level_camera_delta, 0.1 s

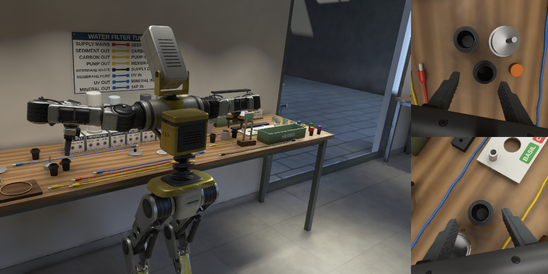R 235 646 2228, 7 87 49, 99 0 -15, 68. L -600 626 1569, -16 99 -6, -36 0 93, 61. Base. Camera 727, 2 31 95, 100 -7 0

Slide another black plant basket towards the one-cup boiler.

R485488488494500501504 L500500500 B500500500
